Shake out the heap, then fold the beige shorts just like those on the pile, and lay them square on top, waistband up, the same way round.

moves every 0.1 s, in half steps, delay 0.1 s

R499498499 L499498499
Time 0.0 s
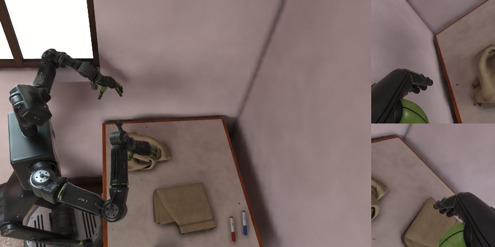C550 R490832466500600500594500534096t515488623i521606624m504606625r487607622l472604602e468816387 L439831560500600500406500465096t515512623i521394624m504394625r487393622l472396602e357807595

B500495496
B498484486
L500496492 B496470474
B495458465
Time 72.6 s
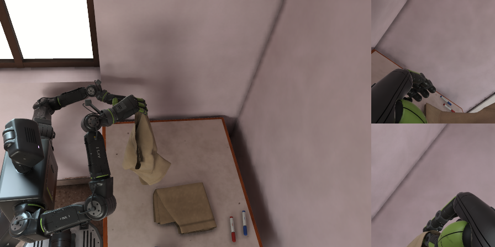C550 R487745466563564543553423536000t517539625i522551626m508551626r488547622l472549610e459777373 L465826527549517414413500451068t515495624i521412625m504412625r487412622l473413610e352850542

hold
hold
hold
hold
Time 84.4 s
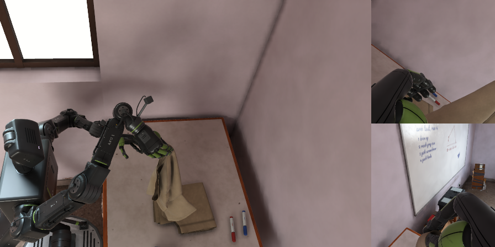C550 R516752422566574510536481409000t515539625i522550626m509552627r488547622l472549610e445761382 L481831469554517418416500445068t515495624i521412625m504412625r487412622l473413610e384862537

R490504485472504518500e487502537
R491506486471506519500e488508541
R493506487471506519500
R493506487472504518500
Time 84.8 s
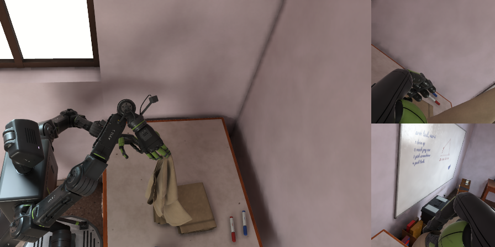C550 R514753419555583492536467413000t515539625i522551626m509552627r488547622l472549610e442760389 L481831469554517418416500445068t515495624i521412625m504412625r487412622l473413610e384862537

R491506486473504516500
R493506485476504513500e492508528
R493506487479504513500e489506529
R491502489480502512500e492508526
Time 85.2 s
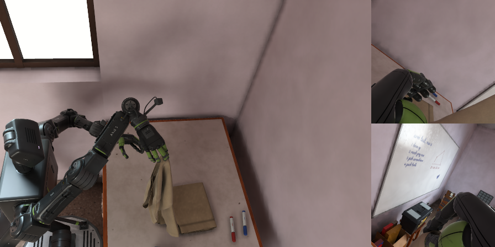C550 R512755416544586473538455419000t515539625i522551626m509552627r488547622l472549610e441762396 L481831469554517418416500445068t515495624i521412625m504412625r487412622l473413610e384862537

R493500493487502507500e496508518
Re499506510
hold
hold
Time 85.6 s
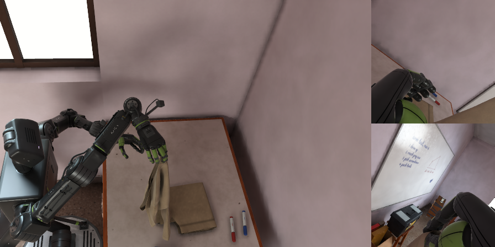C550 R511756415538585464540450423000t515539625i522551626m509552627r488547622l472549610e439763399 L481831469554517418416500445068t515495624i521412625m504412625r487412622l473413610e384861537

hold
hold
R496498496
R494500494
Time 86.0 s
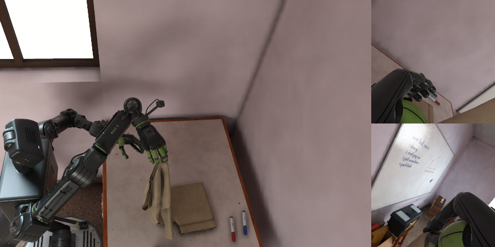C550 R511756415538585464540450423000t515539625i522551626m509552627r488547622l472549610e440763399 L481831469554517418416500445068t515495624i521412625m504412625r487412622l473413610e384862537

hold
R497498494
hold
hold
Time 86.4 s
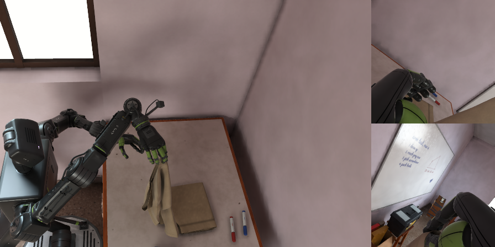C550 R511756415538585464540450423000t515539625i522551626m509552627r488547622l472549610e440763398 L481831469554517418416500445068t515495624i521412625m504412625r487412622l473413610e384861537

hold
hold
hold
hold
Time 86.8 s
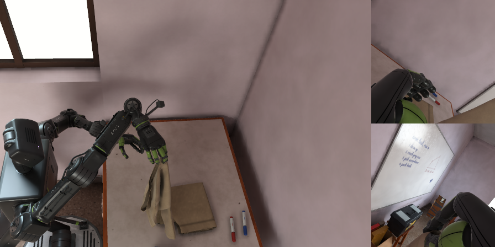C550 R511756415538585464540450423000t515539625i522551626m509552627r488547622l472549610e440763398 L481831469554517418416500445068t515495624i521412625m504412625r487412622l473413610e384861537

hold
hold
hold
hold
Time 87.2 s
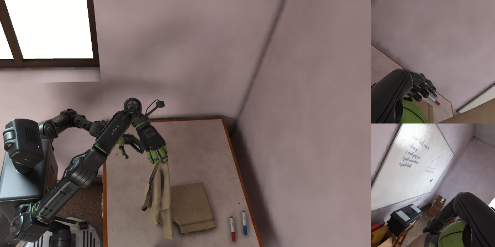C550 R511756415538585464540450423000t515539625i522551626m509552627r488547622l472549610e440763398 L481831469554517418416500445068t515495624i521412625m504412625r487412622l473413610e384861537

hold
hold
hold
hold
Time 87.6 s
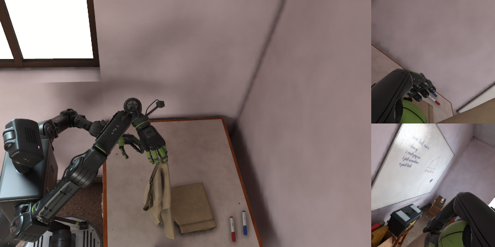C550 R511756415538585464540450423000t515539625i522551626m509552627r488547622l472549610e440763398 L481831469554517418416500445068t515495624i521412625m504412625r487412622l473413610e384861537

hold
hold
hold
hold
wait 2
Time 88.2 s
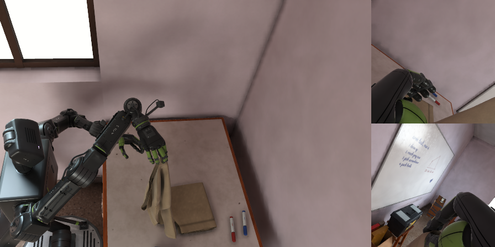C550 R511756415538585464540450423000t515539625i522551626m509552627r488547622l472549610e440763398 L481831469554517418416500445068t515495624i521412625m504412625r487412622l473413610e384861537

hold
hold
hold
hold
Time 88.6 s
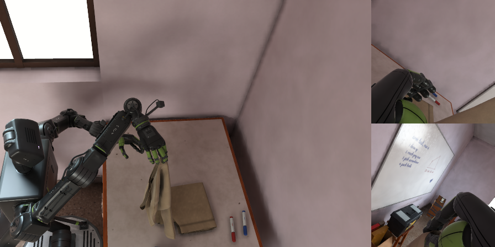C550 R511756415538585464540450423000t515539625i522551626m509552627r488547622l472549610e440763398 L481831469554517418416500445068t515495624i521412625m504412625r487412622l473413610e384861537

hold
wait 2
Le500476517
Le499452533
Le498444534
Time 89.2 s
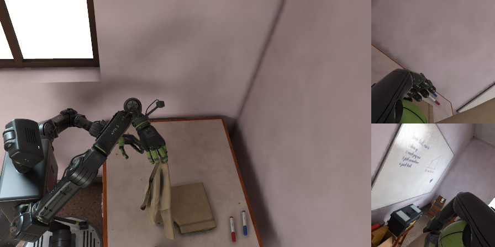C550 R511756415538585464540450423000t515539625i522551626m509552627r488547622l472549610e440763398 L481831469554517418416500445068t515495624i521412625m504412625r487412622l473413610e384860539

Le498442531
Le499444527
Le500448523
Le502450518
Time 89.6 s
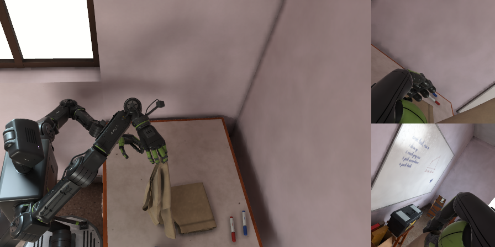C550 R511756415538585464540450423000t515539625i522551626m509552627r488547622l472549610e440763398 L481831469554517418416500445068t515495624i521412625m504412625r487412622l473413610e383848545

L497498497e502454516
Le503454514
L497500494t500505500i500495500m500495500r500494500l499493498e506466508
L498512479499498499500e515506495
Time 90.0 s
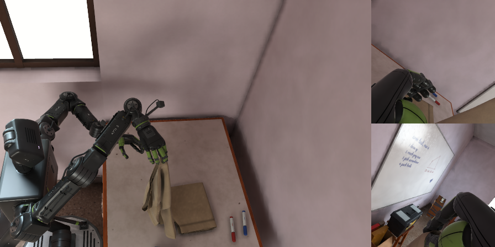C550 R512756415538585464540450423000t515539625i522551626m509552627r488547622l472549610e440763398 L481831469554517418417500445068t515495624i521412625m504412625r487412622l473413610e384837549

L499522463497494497500t500504500l499493498e528544482
L500526453493494496500e533562471
L500526450493494496500
L499524449494492494500
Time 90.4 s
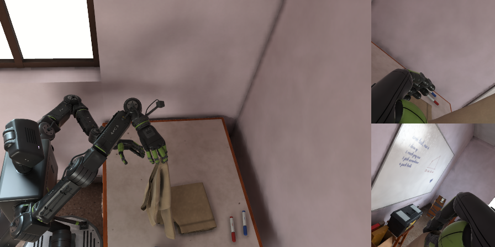C550 R512756415538585464540450423000t515539625i522551626m509552627r488547622l472549610e440763398 L481835463557513419418500442078t515500624i521407625m504407625r487406622l472406607e389844546

L499522446493492493500
L496518444493492493500
L494516439493490493500
L496510438491488495500
